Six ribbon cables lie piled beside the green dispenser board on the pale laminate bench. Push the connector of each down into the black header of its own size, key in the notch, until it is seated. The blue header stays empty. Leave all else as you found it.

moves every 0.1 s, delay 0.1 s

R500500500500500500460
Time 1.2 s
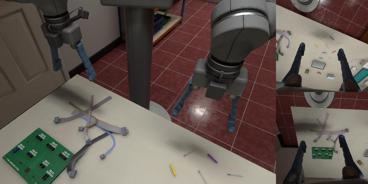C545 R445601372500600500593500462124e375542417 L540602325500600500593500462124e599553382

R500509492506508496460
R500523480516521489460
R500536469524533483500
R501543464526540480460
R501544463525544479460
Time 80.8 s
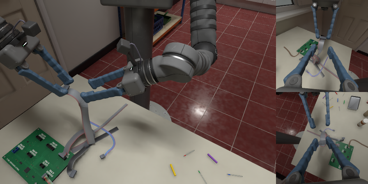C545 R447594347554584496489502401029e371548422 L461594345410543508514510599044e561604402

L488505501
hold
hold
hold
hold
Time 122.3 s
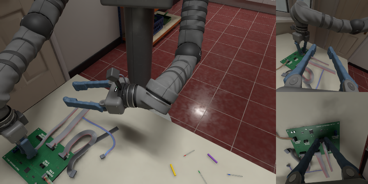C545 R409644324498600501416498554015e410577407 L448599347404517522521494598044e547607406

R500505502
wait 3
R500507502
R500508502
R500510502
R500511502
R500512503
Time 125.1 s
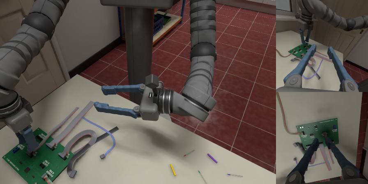C545 R417628324485599498420489558024e413577406 L474600342404517523522491597044e564606404

R576492496483510525500 L579500485e545484494
R578500496478509523500 L579500485e543482495
R578505495474508521500 L578500485499500500500e541481495
R574515495471506517500 L578500485498499500500e539480496
R567525495470504514500 L574500486497498500500e536480497
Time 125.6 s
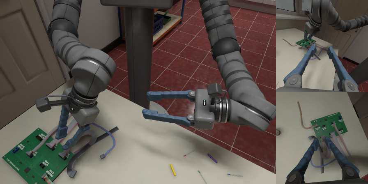C545 R447624322451585479435480574024e434582405 L507600336404516524523491597044e582599402

R549534496476502509500 L553499490
R532537498484501505500 L528499495
R515530499492500501500
R506519499
R501509499
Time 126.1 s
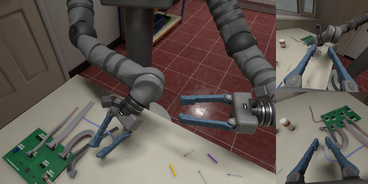C545 R466636320438567458441495580024e449586408 L527599332404517522521493598044e592594401

R500504500
hold
L500500499
hold
hold
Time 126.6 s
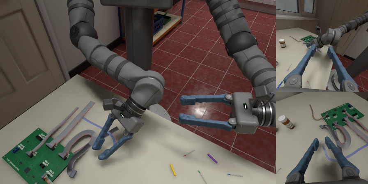C545 R467638320439567457440496580024e449586408 L527599332404517522521493598044e592594401

L500500500
hold
R500505500499500500497
R500513500497500499500
R500519500497500498500
R500520499
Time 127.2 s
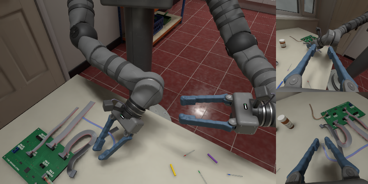C545 R467641320440567456440498580021e448587408 L527599332404517522521493598044e592594401

R500515499
R500509499
R500504500
hold
R500501500499500500500
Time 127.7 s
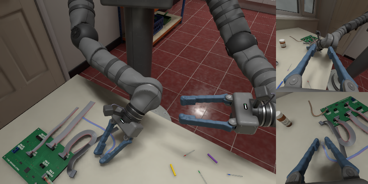C545 R467646320440567456440500580021e449588409 L527599332404517522521493598044e592594401

R500500500499500500486
hold
hold
hold
hold
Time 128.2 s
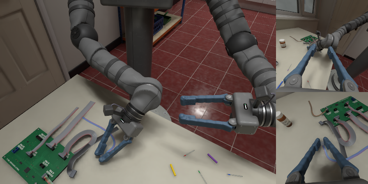C545 R467646320440566455440500580011e449588409 L527599332404517522521493598044e592594401

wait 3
Re497495496
Re494488491
R500500500e492481486
Re492477484
Re494474484
Re496473484
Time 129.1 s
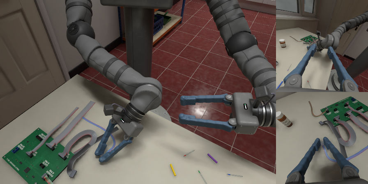C545 R467646320440566454440501580011e446583406 L527599332404517522521493598044e592594401

Re498472485
Re500471485
Re503470486
Re506469487
Re509469489
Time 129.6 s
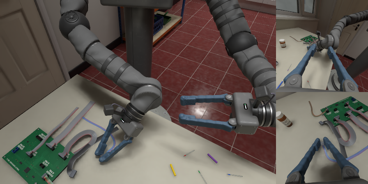C545 R467646320440566454440501580011e446572399 L527599332404517522521493598044e592594401

R500497500501501499500e509470490
R500488500500503497500e502472491
R501477501497507494500e493473491
R501471501492515486500
R502469502487524479500
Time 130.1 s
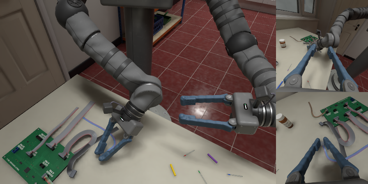C545 R467643320441567455442503581011e447560395 L527599332404517522521493598044e592594401

R502470503483533472500
R503470504481539468500
R502471504481543467500
R501470503482544467500e472475497
R500471504483545467500 L498500501
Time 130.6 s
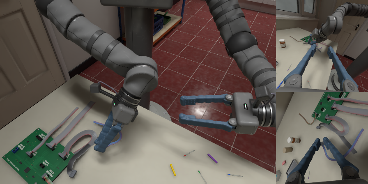C545 R468630321451578462490538592011e437550393 L527599332404517522521493598044e592594401

R500470504485546468500 L495500502
R499470505487547468500 L487499503500499499500
R498471505489548469500 L479498505500499498500
R497471505490549470500 L468497508501498496500
R496472507492549470500 L459496510500497496500e486517510
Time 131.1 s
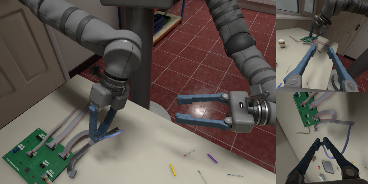C545 R468618323468590471565543563011e424541393 L523599333404518521520493598044e591595402

R494473508494550471500 L447495512499495496500e479522514
R492475511496550471500 L438494514498493496500e473526516
R490476513499550472500 L430493516495491497500e468528518
R489478515501551472500 L428493517493490498500e462528520
R487479517503551472500 L429493516491491500500e458527521
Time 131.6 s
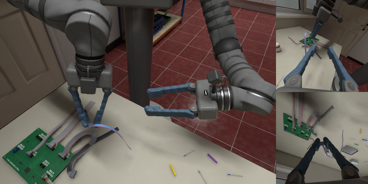C545 R465607327489597478599510497011e409534396 L502597338404524514513493599044e583604407

R486481520506551473500 L434493514490491501500e456524521
R485482521508551473500 L441495512491492502500e457521520
R485482522511550474500 L449497510492493503500e459517519
R486483522513549475500 L458499507493495503500e465512515
R487484522515546477500 L465500504495497502500e470508511
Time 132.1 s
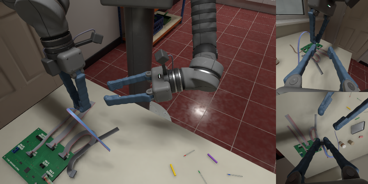C545 R459599335514598484569479430011e391530404 L475595344403524499501506600044e565613415

R489486520515541480500 L473501502
R491488517514534483500 L479503500499499501500
R493490513512526487500 L487503500
R495493510509519490500
R497495506506512494500
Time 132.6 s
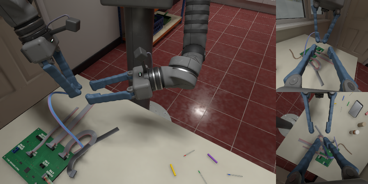C545 R455593343533594489514484402011e379528414 L463595345403522496498511599044e556615418

R499498504504507497500
hold
hold
hold
hold
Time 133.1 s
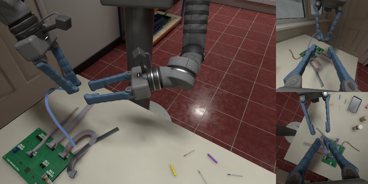C545 R454592345537592490501489401011e377527415 L463596345403522495498511599044e556615418

hold
R500500500500499499500 L500501498499500500492
R501499502503496495500 L500506488498500502500
R502498504506492491500 L499512477497501504500
R503497505508488487500 L498517470497501505500
R505497505508487484500 L498517469497500505500
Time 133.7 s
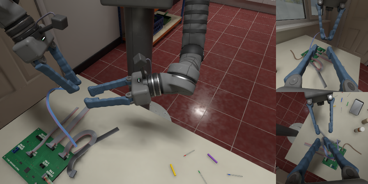C545 R455592345543590496506493400011e377529415 L463598340402519496498513599036e555615417

R506497505506487482500 L497514473497499505500e484494491
R506497505504487480500 L497511479
R505498505502489481500 L496508486498498502500
R504498504501491483500 L496505492499499501500
R503498503500494488500e501520501
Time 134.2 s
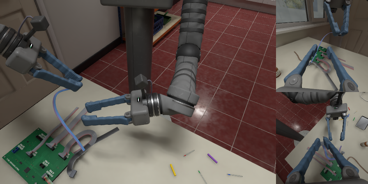C545 R457590348564576512523496403011e378538414 L461603331401514495497516599036e549612413

R502499502500496492500e501517501 L499501498
hold
hold
hold
hold
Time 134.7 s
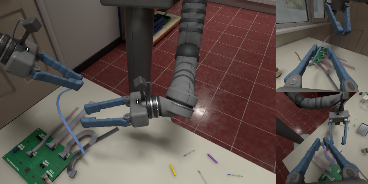C545 R457590348570570515527494404011e378544415 L461604330401513494497516599036e548611412

hold
hold
hold
hold
hold
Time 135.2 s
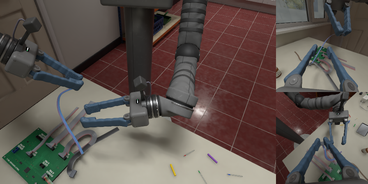C545 R457590348570570515527494404011e378544415 L461604330401513494497516599036e548611412

hold
hold
hold
hold
hold
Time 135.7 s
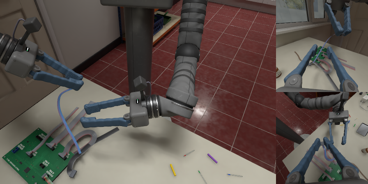C545 R457590348570570515527494404011e378544415 L461604330401513494497516599036e548611412

R504497505 L496501505498506503500
R507493510 L493502511496512506500
R510491515 L490503516495517509500
R510490516 L489503517494517511500
R510491516 L489503517493516513500
R510491514 L488503517493514514500
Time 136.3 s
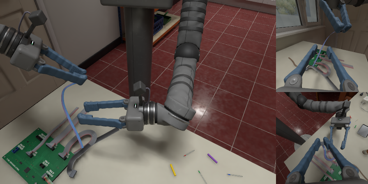C545 R460588352570570515527494404011e376543417 L458604334401505509510521597036e546608408

R509492513 L488502515494511513500
R507493511 L486501513495507511500
R505495509 L485500510497504507500
R504496506 L485499507
R503497504 L488498504
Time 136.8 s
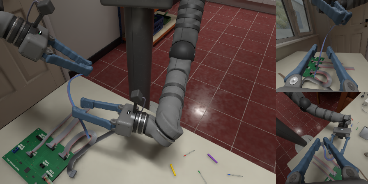C545 R464584357570570515527494404011e374542418 L453605340403489524519532593036e540604404

L492499502
hold
hold
hold
hold
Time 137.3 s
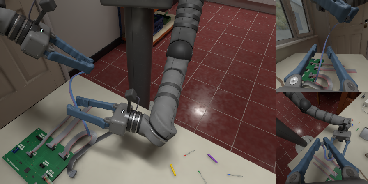C545 R464584358570570515527494404011e373541419 L450605341404488525520532593036e538604404

L500500500500500500464
hold
hold
hold
hold
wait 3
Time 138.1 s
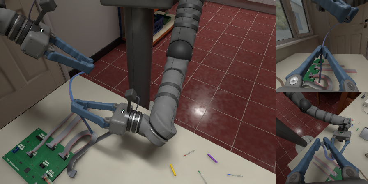C545 R464584358570570515527494404011e373541419 L450605341404488525520532593000e538604404

R499501499500501501500 L502504502501499499500
R496502496499503503500 L505511505502497497500
R493502494499504505500 L509517508503496495500
R491502493498505506500 L511518509503495494500
R491503493498505506500 L515516509503495494500e512520525
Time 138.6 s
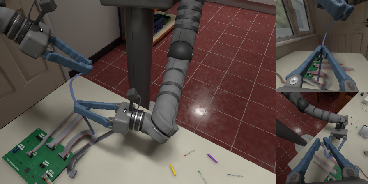C545 R463584357568573512524494403011e373541419 L451608343403492521518530594000e540606408

R490503492498506507500 L518514511503494493500
R488504491498507508500 L523510512504493492500
R486505490498507510500 L528507513505492491500
R485506490498508510500 L532500513505492491500
R485505489497508511500 L533492512506492491500
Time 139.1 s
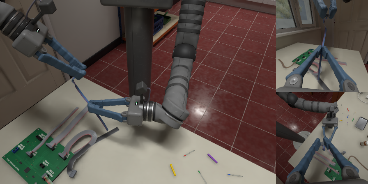C545 R458586354560580505516494402011e372537420 L460613348401502511511523597000e547615419

R486505489497508510500 L532484508505492491500e530510519
R486504490497507510500 L529477503505493491500e527504509
R488503491498507508500 L524473497504493492500
R489503492498506507500 L518472495504494493500
R490503492499506507500 L512470493503495494500
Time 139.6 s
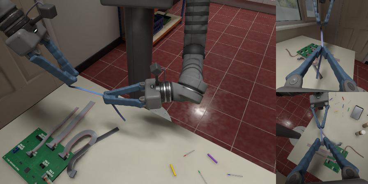C545 R453588349549587496506492401011e372533420 L472605349401515500503515599000e559619426

R490503493499505507500 L506468493503495494500
R492503494499504506500 L502472494503496495500
L500482497e503495491
L500492499501499499540
L500498500500500500540
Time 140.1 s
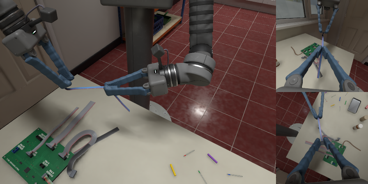C545 R449589347542591492501490400011e372531420 L474595347403522495498511599000e565616421

L501499500500500501540
L501500500500500501540
L500500500500500500540
L500500500500500500526
hold
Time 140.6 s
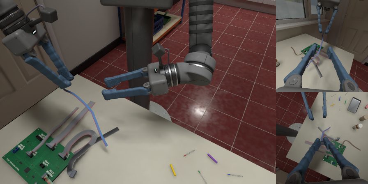C545 R449589347541591492501490400011e372530420 L474595347403522495498511599044e565616421

hold
L494500500
L483498499
L472497499
L466495500e475498494
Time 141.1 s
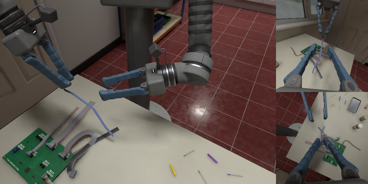C545 R449589347541591492501490400011e372530420 L472594347403522495498511599044e564616420

L467496500e474498495
L471497500e477498497
L478498499e483498497
L486498500e489499498
L492499500
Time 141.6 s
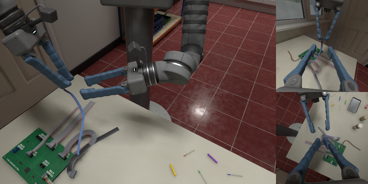C545 R449589347541591492501490400011e372530420 L459593347403522495498511599044e554615418

hold
hold
L500500500
hold
hold
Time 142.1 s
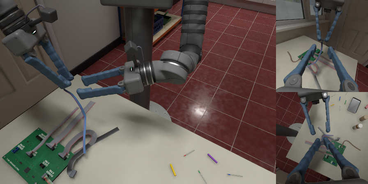C545 R449589347541591492501490400011e372530420 L458593347403522495498511599044e553615418

hold
L500500500
hold
hold
L491506499500501505486
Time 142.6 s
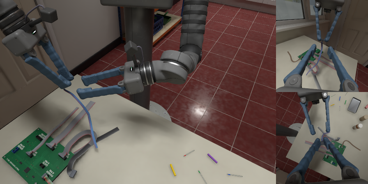C545 R449589347541591492501490400011e372530420 L458593347403522495498511599044e553615418

L481512499500503511500
L473517498501502515500
L472516498501500516500
L479512499501499511500
L487507500
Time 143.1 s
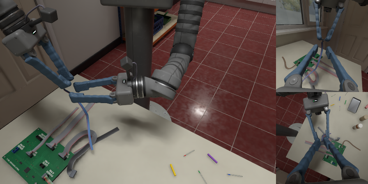C545 R449589347541591492501490400011e372530420 L450598346400506498498510600030e545616422

L494502499
hold
hold
hold
hold
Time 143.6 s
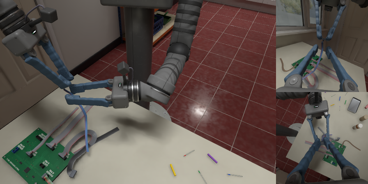C545 R449589347541591492501490400011e372530420 L447599346400503497497509600030e542617424

L500500500500500500470
Le496500502
hold
hold
hold
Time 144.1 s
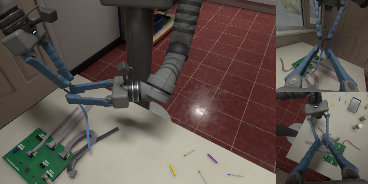C545 R449589347541591492501490400011e372530420 L448599346400503497497509600012e541617424

hold
hold
hold
hold
hold
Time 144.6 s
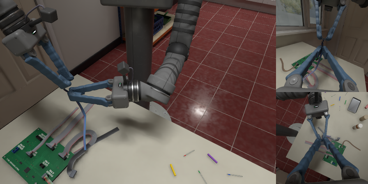C545 R449589347541591492501490400011e372530420 L447599346400503497497509600000e541617424

hold
hold
hold
hold
R500500500500500500517
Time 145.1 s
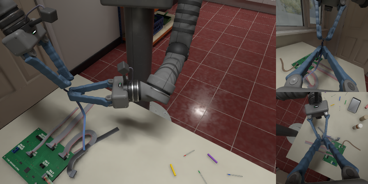C545 R449589347541591492501490400011e372530420 L447599346400503497497509600000e541617424

hold
hold
hold
hold
hold
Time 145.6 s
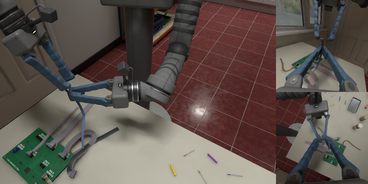C545 R449589347541591492501490400028e372530420 L447599346400503497497509600000e541617424

R499500500501500497500 L499500500500500501500
R496499500508499489500 L498498500500501505500
R493498500514497479500 L497496500499503509500
R491497500516495470500 L496494500499503512500
R491497500514495465500e502542500 L496493499498503512500
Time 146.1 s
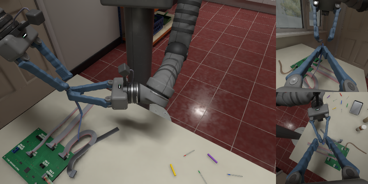C545 R448589347554584501502500400028e372533420 L447598346400497499499510600000e540617424

R492496500510496466500e503548502 L496494500499501512500
R494496499506496469500e508559503 L496495500499501510500
R495496499503497471500e516570503 L497496500500500510500
R494497499500498471500e524579505 L498495500500499509500e494499502
R493498499498499470500e534581506 L497495500500499509500e497500502
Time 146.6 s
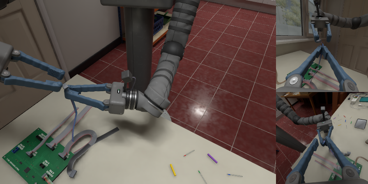C545 R445586347585551513511508401028e374554420 L445596346402481501499511599000e535616425

R492498500496501469500e541577506 L497495500500498509500e500501501
R493499500494502469500e546568505 L497496499500498509500e500501501
R493500500493503472500e546556504 L497496500500498508500e500501502
R495500499493504477500e541542502 L498496500500498507500e500501502
R497500499495503483500e532528501 L499497500501499505500e500501502
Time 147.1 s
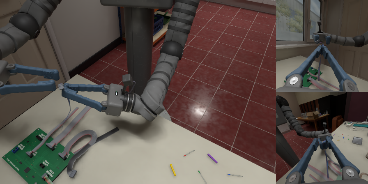C545 R442585346599513509510495401028e390583422 L444594346405469499495510599000e535616426

R499499499497502490500e521516500 L499499500501499503500e500500501
R500499500498501495500
L500500500500500501500
R500500500500500499500
hold
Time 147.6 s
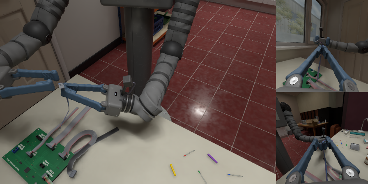C545 R442585346600501506506490401028e399591423 L444593346406466497494509599000e535616426

hold
hold
hold
hold
hold
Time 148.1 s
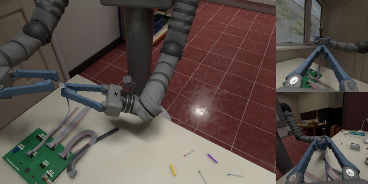C545 R442585346600500506506491401028e399591422 L444593346406465498494509599000e535616426

R497499500482500503500
R495497500465499507500
R493495500451498509500
R493494500446496510500e498496498
R493494501445495511500e494496500
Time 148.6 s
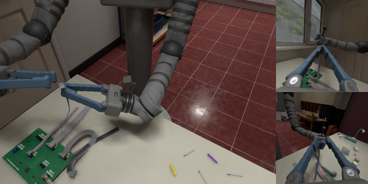C545 R440584346599510505509455411028e399590422 L444593346406465498494509599000e535616426

R493492501445493511500e491495502
R493492502445491511500e488495504
R493492502445490512500e487495505
R493492503445488512500e488497506
R494491504445487513500e489498506
